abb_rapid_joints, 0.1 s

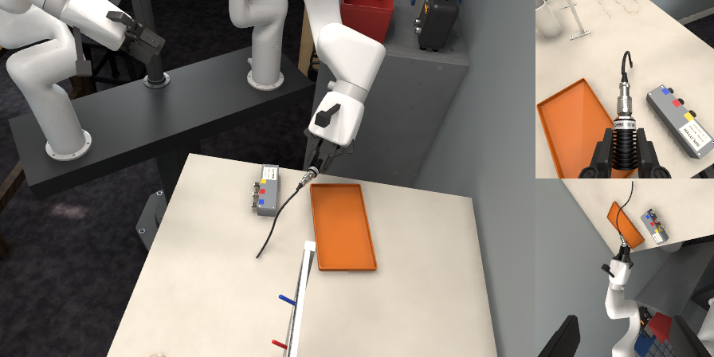R joints 10 -51 6 143 49 51 67, 381 -126 388, 47 67 -57, -75 -4 -66, 87. L joints 7 6 2 125 68 37 -111, 590 157 135, 35 -63 -70, -91 -42 -8, 24. Camera 1081 -305 856, -53 35 -77, 51 86 4
T_ROB_R: MoveAbsJ [9.9,-51.4,5.6,143.1,49.1,51.2,67.2], vmax, fine, tool0;
T_ROB_R: g_MoveTo 87.4;
T_ROB_L: MoveAbsJ [7.4,6.5,2.2,125.4,68.4,36.9,-111.0], vmax, fine, tool0;
T_ROB_L: g_MoveTo 23.7;

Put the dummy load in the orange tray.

T_ROB_R: MoveAbsJ [9.9,-51.4,5.5,143.1,49.2,51.2,67.1], vmax, fine, tool0;
T_ROB_L: MoveAbsJ [6.8,13.6,2.1,122.4,75.2,31.2,-109.5], vmax, fine, tool0;
T_ROB_L: g_MoveTo 0.2;
